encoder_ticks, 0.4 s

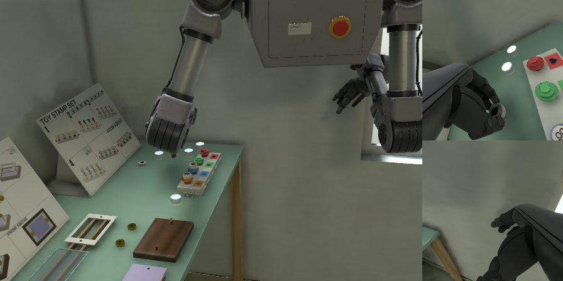R joints -23 0 137 21 -70 24, 361 -178 232, 10 57 -82, 98 -19 -1, 96, tips 15 -12 123, 26 105 124, 5 106 125, -16 106 122, -40 102 103. L joints -22 22 107 9 -48 17, 366 388 80, 0 1 -100, -99 -11 0, 20, tips 15 -29 124, 22 -64 125, 5 -63 125, -12 -43 55, -28 -40 51. Torso joints 570. Base. Camera -1129 215 759, 92 2 -39, 1 -100 -4
1787,2049,3612,2290,1247,2325,96,15,-12,123,26,105,124,5,106,125,-16,106,122,-40,102,103,1800,2295,3265,2154,1497,2241,20,15,-29,124,22,-64,125,5,-63,125,-12,-43,55,-28,-40,51,570,0,0,2048

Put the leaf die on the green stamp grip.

1787,2050,3612,2291,1248,2326,96,15,-12,123,26,105,124,5,106,125,-16,106,122,-40,102,103,1835,2293,3293,2407,1430,1828,5,16,-48,118,21,-54,122,5,-52,120,-12,-43,56,-28,-40,51,570,0,0,2048
